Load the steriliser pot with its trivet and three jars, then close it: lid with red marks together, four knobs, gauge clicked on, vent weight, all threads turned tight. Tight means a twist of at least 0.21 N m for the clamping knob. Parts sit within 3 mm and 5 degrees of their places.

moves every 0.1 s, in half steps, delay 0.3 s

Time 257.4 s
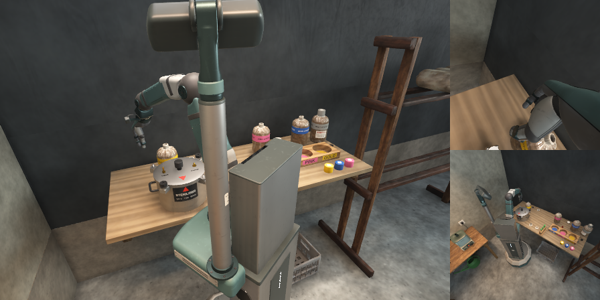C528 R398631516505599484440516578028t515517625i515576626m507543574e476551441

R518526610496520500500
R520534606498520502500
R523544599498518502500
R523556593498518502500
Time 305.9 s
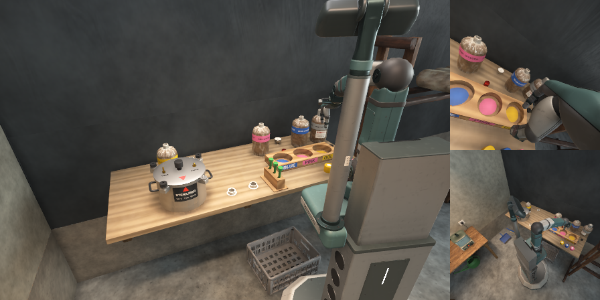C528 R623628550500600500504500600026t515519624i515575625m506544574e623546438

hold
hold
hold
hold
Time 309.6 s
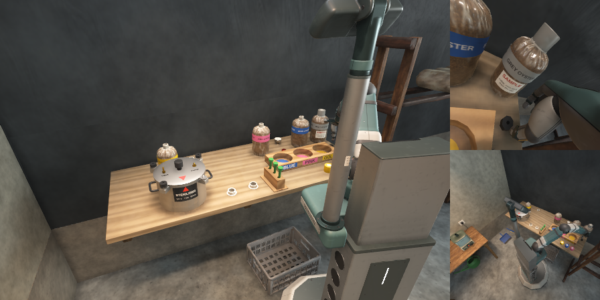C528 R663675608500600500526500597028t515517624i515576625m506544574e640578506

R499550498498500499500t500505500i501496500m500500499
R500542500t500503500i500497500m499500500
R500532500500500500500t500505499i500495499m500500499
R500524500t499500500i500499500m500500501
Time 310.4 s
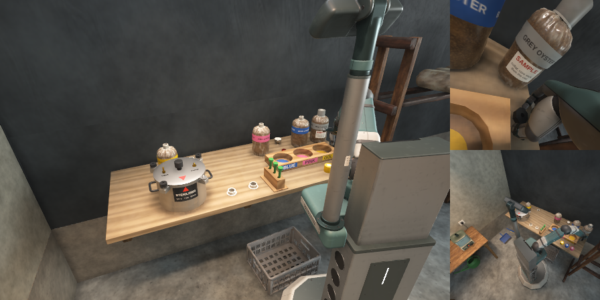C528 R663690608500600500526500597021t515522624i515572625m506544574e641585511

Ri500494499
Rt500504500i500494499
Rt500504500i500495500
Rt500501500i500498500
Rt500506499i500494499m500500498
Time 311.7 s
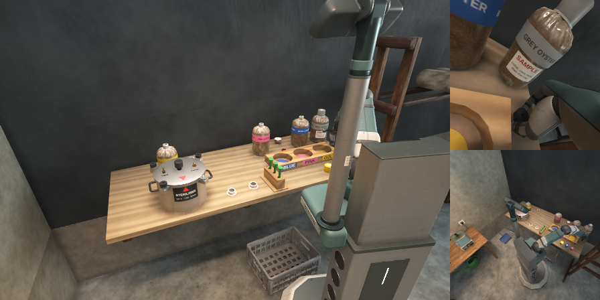C528 R663690608500600500526500597014t515526624i515566625m506544569e641585511

R500484500
R498464499m500500497
R499440498
R497418489
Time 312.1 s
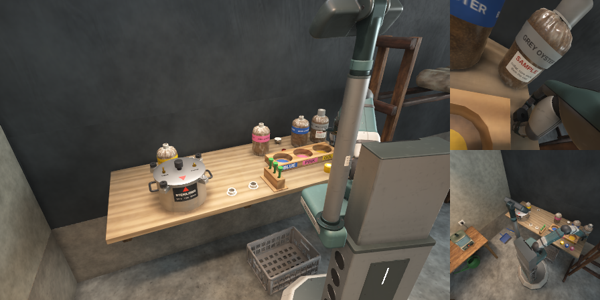C528 R663689608500600500526500597014t515526624i515566625m506544566e641585511

R493402479m500501499
R480400466500498500500
R467406456500496500500
R450418447498494499500
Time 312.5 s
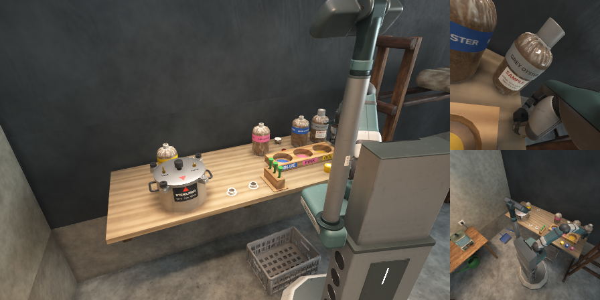C528 R663675607500600500526500597014t515526624i515566625m506544564e640578506

R438432439498492501500
R426444438498490499500
R417456438498486499500
R412466436498486499500
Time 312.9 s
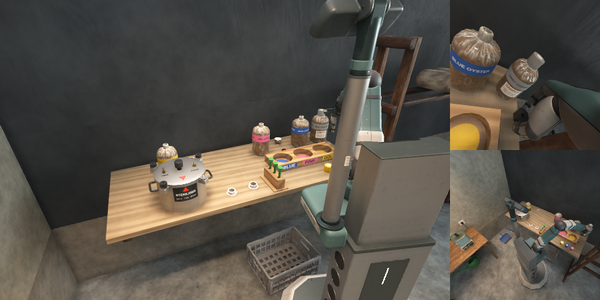C528 R654656596500600500522500598015t515526624i515566625m506545563e635564493

R410474436499484502500
R405478437499484502500
R403482438498482501500
R402486440498480499500
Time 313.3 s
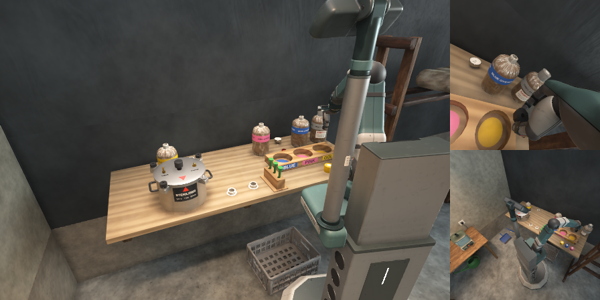C528 R637647583500600500512500599015t515526624i515566625m506545563e628554478

R402488440500478500500
R400490440499478502500
R399490437498476501500
R399492439498476501500
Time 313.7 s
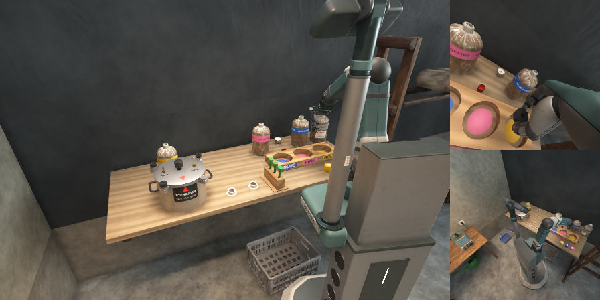C528 R617643569500600500498500600015t515526624i515566625m506545563e623549464

R399496439499474502500
R399496439499474502500
R399496439498474501500
R399496439498472501500
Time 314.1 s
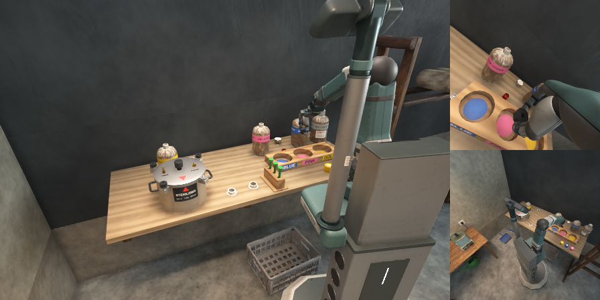C528 R597641556500600500481500598015t515526624i515566625m506545563e621547453

R397496438500470500500
R395496438499470502500
R395496438499472502500
R395496436499470502500
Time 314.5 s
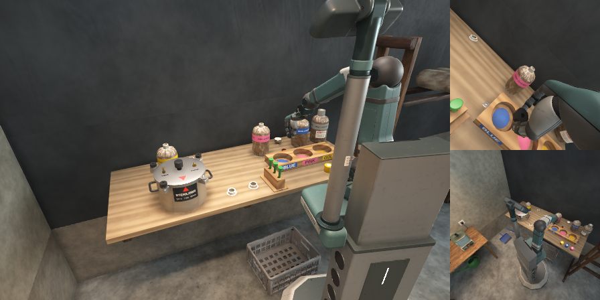C528 R577640543501600500461500592015t515526624i515566625m506545563e621546446

R396496434499470502500
R396498434498470501500
R396498434498472501500
R396498434499472502500
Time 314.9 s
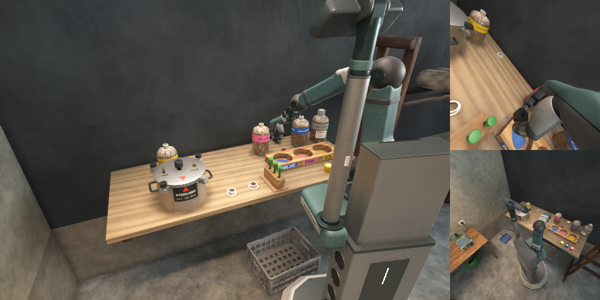C528 R557639531500600501442500582015t515526624i515566625m506545563e621546444

R396498434499472502500
R396498434499472502500
R396498434499474502500
R396498432499476502500
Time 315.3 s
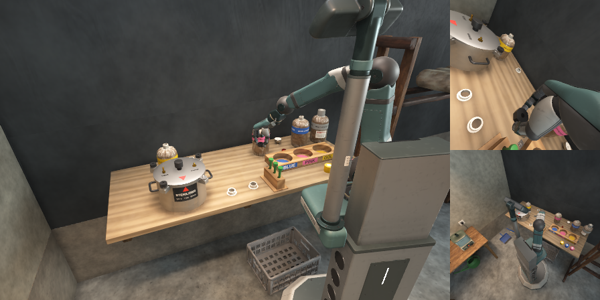C528 R536638518500600500426500568015t515526624i515566625m506545563e618546446

R398500433498476501500
R398500433500476500500
R398502433499478502500
R400504433499480502500
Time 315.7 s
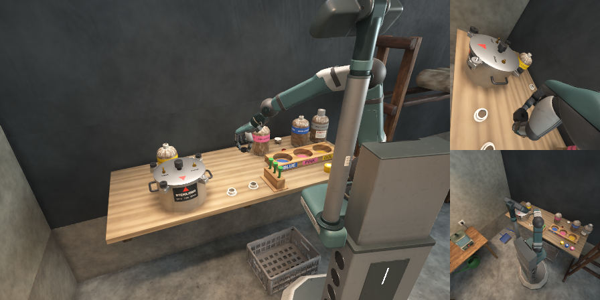C528 R515637505500600500415500553015t515526624i515566625m506545563e610547450

R400504433499480502500
R400506433499482502500
R403510436499482502500
R416516444500486500500
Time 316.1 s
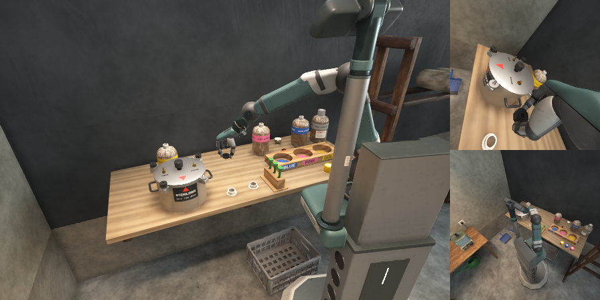C528 R494638492500600500408500538015t515526624i515566625m506545563e599550452

R436522455499490502500
R458524470499494502500
R481524486
R495520495
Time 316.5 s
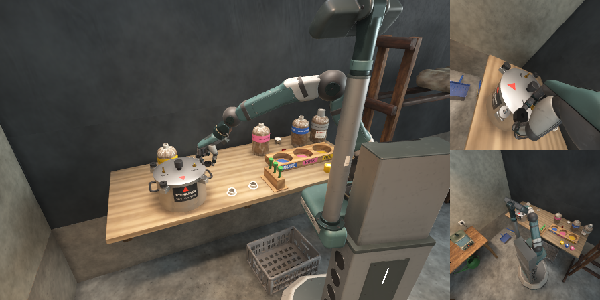C528 R476640480501600500404501527015t515526624i515566625m506545563e585556453

hold
R501502498
hold
hold
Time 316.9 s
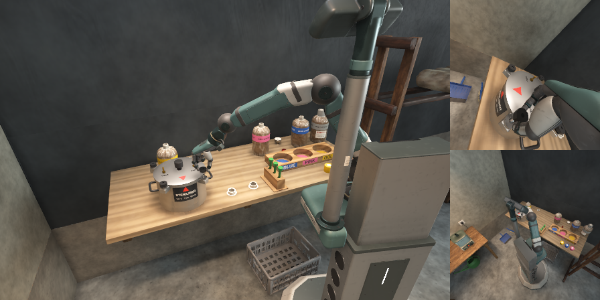C528 R472645477500600500403500525015t515526624i515566625m506545563e580558453

hold
R500502500
R501504498
R501508498
R502510499
R502510501
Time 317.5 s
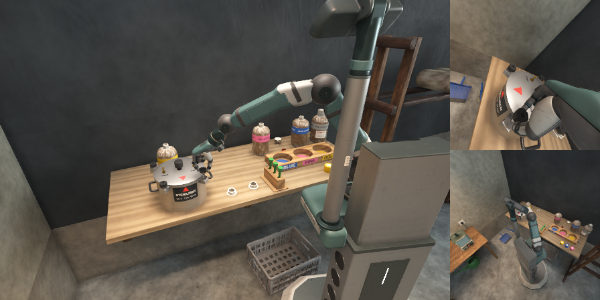C528 R472645477500600500403500525015t515526624i515566625m506545563e580559453

R500510500
R500510500
R500510500
R500510500
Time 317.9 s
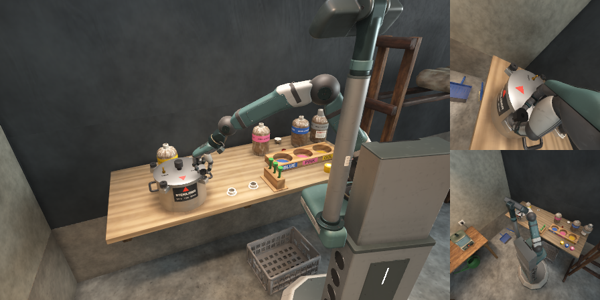C528 R472647477500600500403500525015t515526624i515566625m506545563e579559453

R500510500
R500508500
R501508498
hold
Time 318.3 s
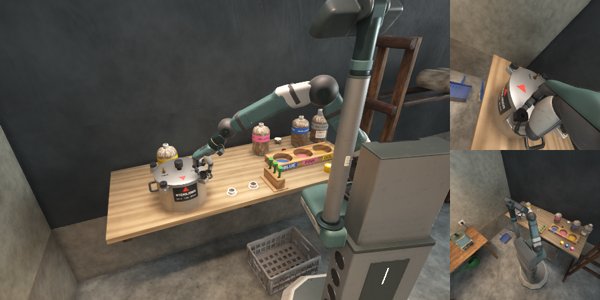C528 R472650477500600500403500525015t515525624i515566625m506545563e578559453

R500500500
hold
hold
hold
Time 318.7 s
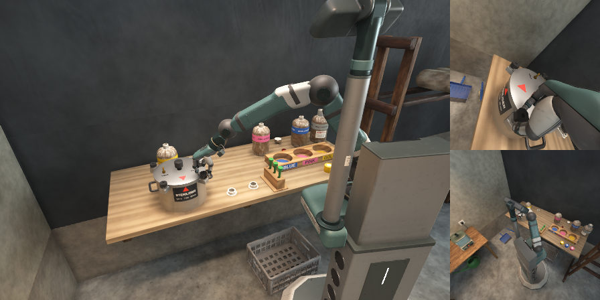C528 R472650477500600500403500525015t514525624i515566625m506545563e578560453

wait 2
R501500498t501507498i501493498
R501500498500498500500t500501500i500499500
Rt500498500i500502500
Rt500496500i500504500
R500500500500500500500t500496500
Rt500498500
Ri500502500m500499504
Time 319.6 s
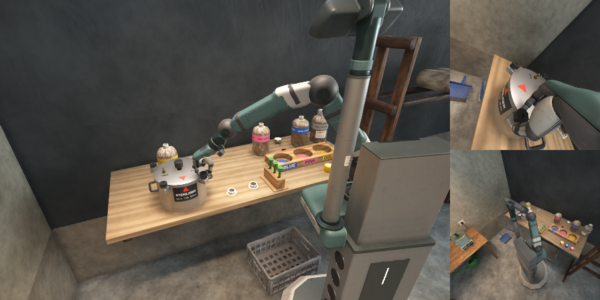C528 R472650477500600500403500525017t514524624i515568626m506545563e578559453

Rt501500500m500500506
Rm500500506
R500498500m500500506
R502498507m500500502
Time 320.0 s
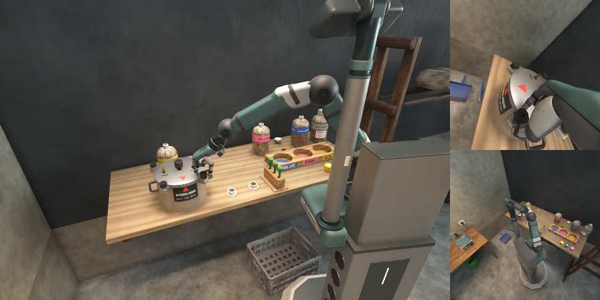C528 R472650477500600500403500525022t514521624i515571625m506544564e578559453

R507498519500504500500m500500502
R505498528m500500502
R493498527500504500500
R481500501500500500500m500500502
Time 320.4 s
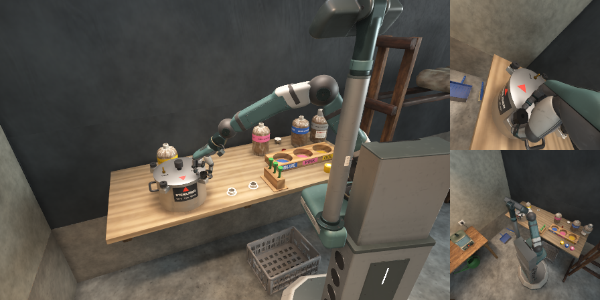C528 R472650477500600500403500525022t515521624i515572625m506544571e578559453

R475500454500492500500
R491500435500488500500
R520500451500492500500t505505500
R538500496500500500500t503504500
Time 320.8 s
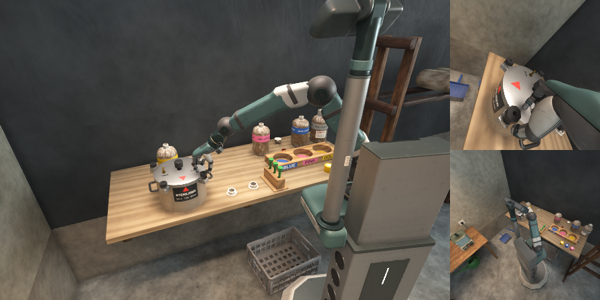C528 R471650481500600500404500527022t515521624i515572625m507544573e577560455

R537498547500510500500t501502500
R513498566500514500500
R482502551i500494499
R463500506500498500500t499500500
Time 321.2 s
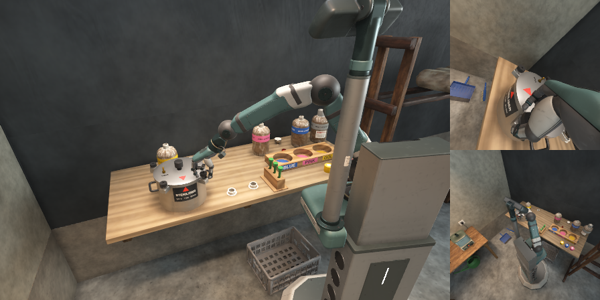C528 R473650473500600501402500522022t515521624i515572625m507544574e580558452

R463500453500490500500
R487500434500488500500
R522500450t506505500
R538500496500502500500t504505500
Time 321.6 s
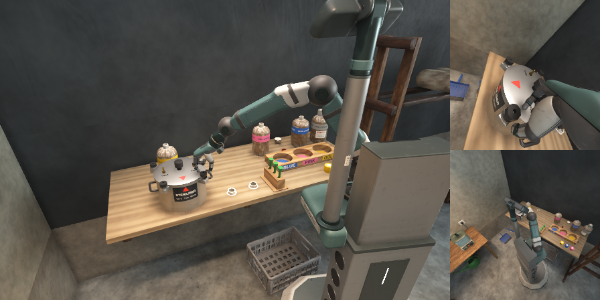C528 R471650481500600500404500527021t515522624i515572625m507544574e577560455

R537498547499510502500t502501500
R513500566500512500500t500501500
R482502551t499500500
R463500506500500500500
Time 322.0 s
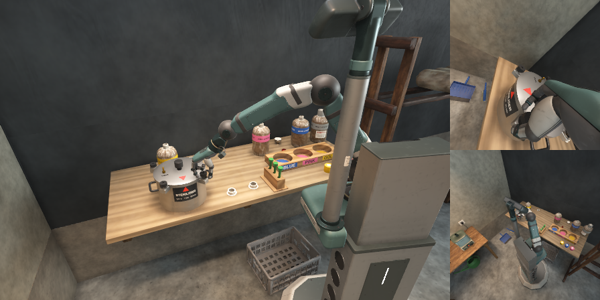C528 R473650473500600500403500523022t515521624i515572625m507544574e580558452

R465500453500490500500
R489498435500488500500
R520500451t506505500
R536502495500502500500t504504500
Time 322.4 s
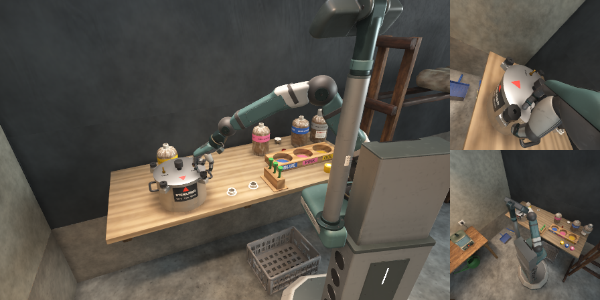C528 R471650481500600500404500527022t515522624i515572625m507544574e577560455

R537498547500510500500t501501500
R513498566500512500500
R482502551
R465500507500498500500
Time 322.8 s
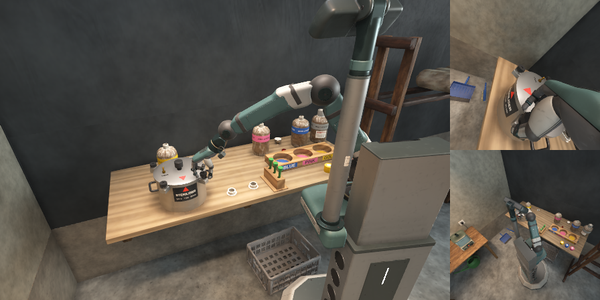C528 R473650473500600500403500523022t515521624i515572625m507544574e579558452

R465500453500490500500
R487500434500488500500
R520500451
R538500496499502502500t503504499
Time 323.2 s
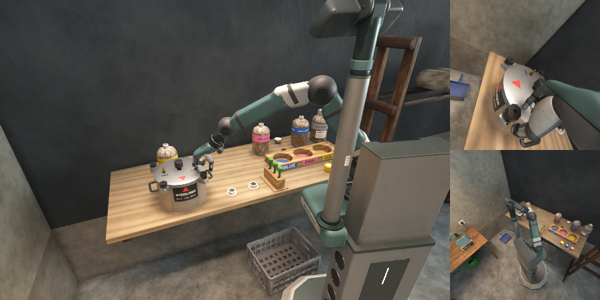C528 R471650481501600500404501527022t515522624i515572625m507544574e577560455

R537498547499510502500t501501500
R513498566500512500500
R482502551
R463500506500498500500
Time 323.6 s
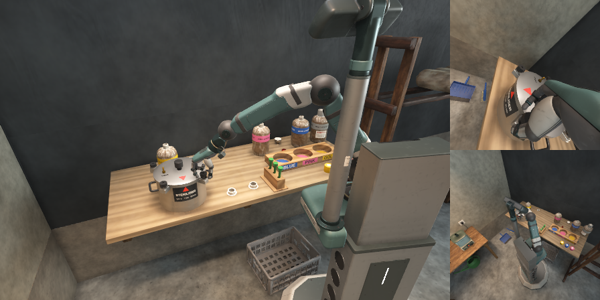C528 R473650473500600500403500523022t515521624i515572625m507544574e580558452

R465500453500490500500
R489500435500488500500
R520500451
R538500496500502500500
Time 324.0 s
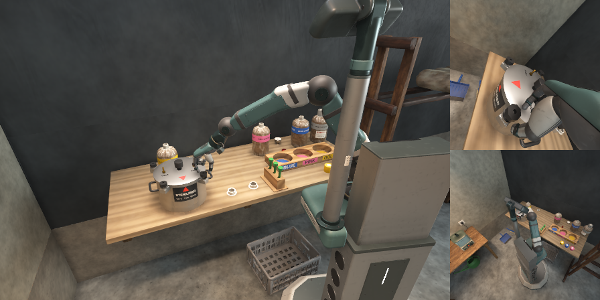C528 R471650481500600500404500527022t515521625i515572625m507544574e577560455

R537498547500510500500
R513498566500512500500
R482502551
R463500506500500500500
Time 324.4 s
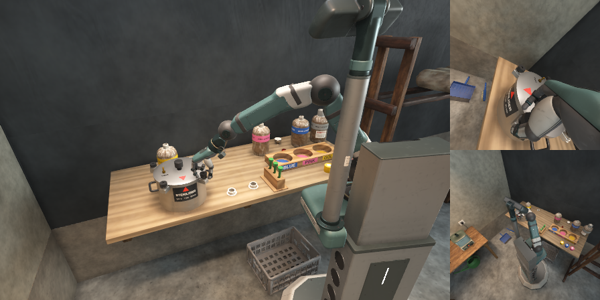C528 R473650473500600500403500522022t515521625i515572625m507544574e580558452

R465502455500490500500
R489500435500488500500
R520498451
R538500496499502502500
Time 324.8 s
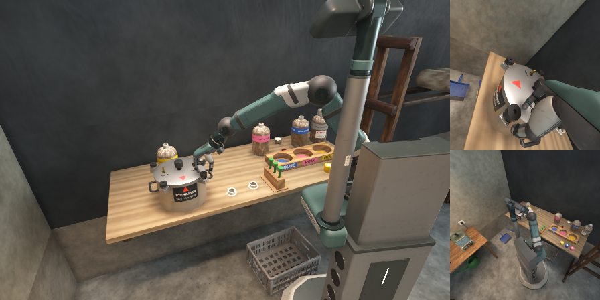C528 R471650481500600500404500527022t515521625i515572625m507544574e577561455

R537498547499510502500
R513500566500512500500
R482502551
R463500506500498500500
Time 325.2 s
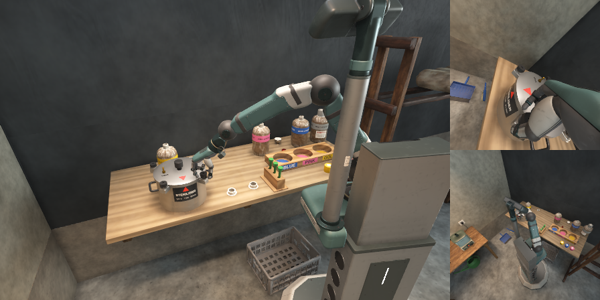C528 R473650473500600500403500523022t515521625i515572625m507544574e580558452

R465500453500490500500
R489500435500488500500
R520500451
R536500495500502500500
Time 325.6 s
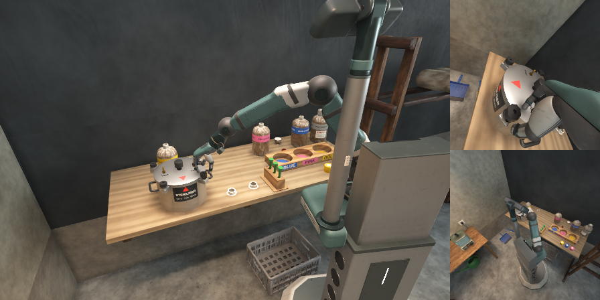C528 R471650481500600500404500527022t515521625i515572625m507544574e577560455

R537498547500510500500
R513498566500512500500
R482502551
R462500508500500500500
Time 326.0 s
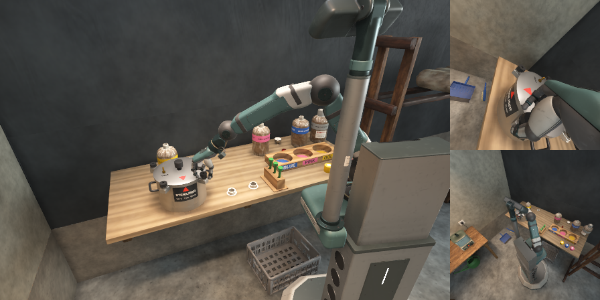C528 R473650473500600500403500523022t515521625i515572625m507544574e579558452

R465502453500490500500
R489500435500488500500
R520498451
R538500496500502500500t503504499
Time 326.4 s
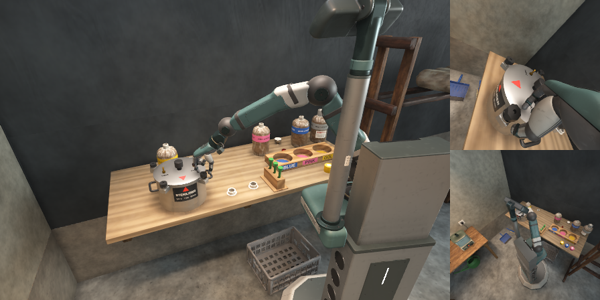C528 R471650481500600500404500527022t515521625i515572625m507544574e577561455

R537498547500510500500t501501500
R522498562500512500500
R513502543t499500500
Ri500495500
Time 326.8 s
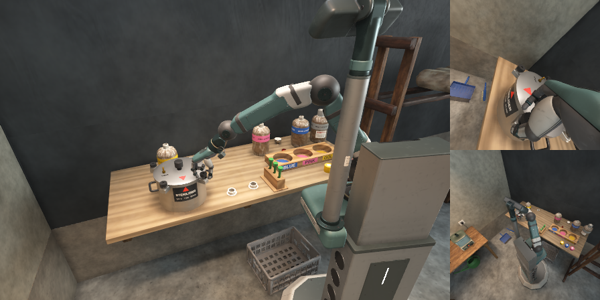C528 R473650473500600500403500523022t515521624i515572625m507544574e579558452

Ri500499500
hold
hold
hold
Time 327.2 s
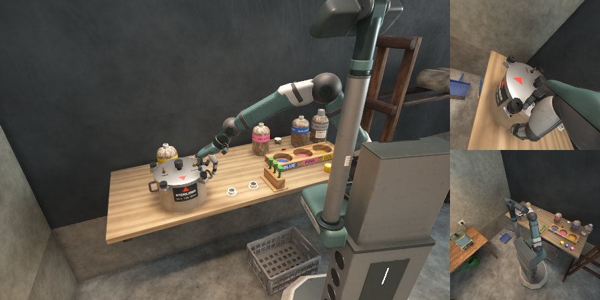C528 R477650481500600500404500528021t515522624i515572625m507544574e581558454

R478498506499502502500
R457498507499500502500
R458500472500494500500
R477500433500488500500
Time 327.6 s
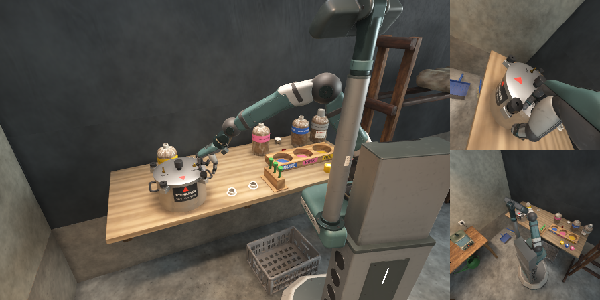C528 R476650481501600500404500528021t515522624i515572625m507544574e581558454

R508498440499490502500t504502500
R532500474t507506500
R540500528500506500500t502502500
R528498566500514500500
